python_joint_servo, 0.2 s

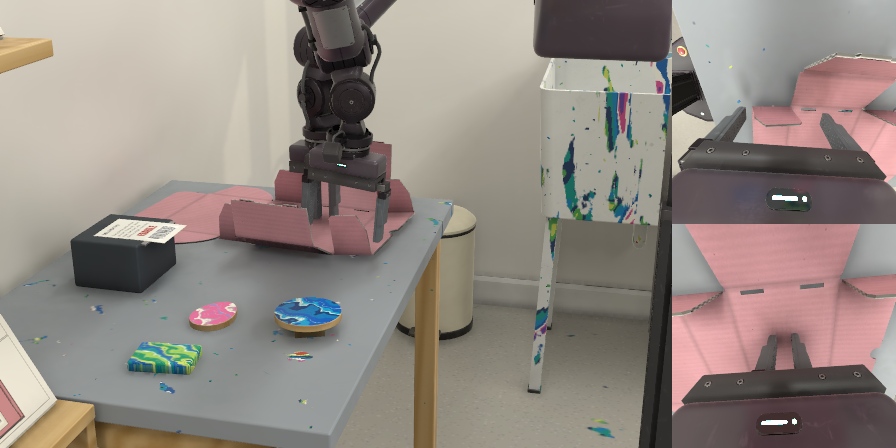R joints 82 8 -121 71 -57 3 69, 496 -45 18, -1 0 -100, -100 6 1, 20. L joints 86 27 -119 104 -59 -16 71, 413 99 52, 9 0 -100, 99 -6 9, 108. Torso joints 809. Base. Camera -66 1453 576, 32 -88 -34, -94 -34 -2
right.servo_j([1.432, 0.144, -2.109, 1.236, -1.000, 0.045, 1.199])
right.gripper.move(0.020)
left.servo_j([1.494, 0.472, -2.081, 1.811, -1.025, -0.286, 1.243])
left.gripper.move(0.108)
torso.move(0.809)
base.move(0.000, 0.000, 0.000)

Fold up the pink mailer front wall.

right.servo_j([1.433, 0.154, -2.107, 1.247, -0.993, 0.039, 1.199])
right.gripper.move(0.061)
left.servo_j([1.493, 0.471, -2.082, 1.811, -1.024, -0.287, 1.244])
